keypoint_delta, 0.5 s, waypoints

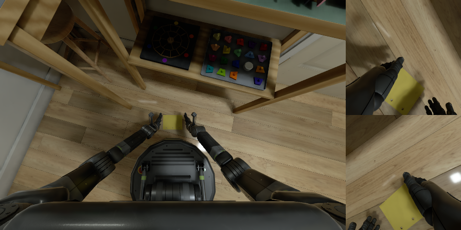R 36 878 99, -86 49 13, 49 75 44, 28, tips 55 104 74, 26 140 101, 4 153 102, -18 145 97, -40 122 85. L -31 870 96, 88 47 13, 47 -77 -43, 28, tips 56 -104 74, 26 -141 100, 4 -154 102, -18 -145 97, -40 -122 85. Base. Head 0 52. Camera 991, 0 99 16, 100 0 0

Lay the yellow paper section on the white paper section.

R500501500502503502497496498t500500500i501503496m500500500r499500500 L500501500502496498498503502t500500500i500497495m500501500r500500500 B520500500
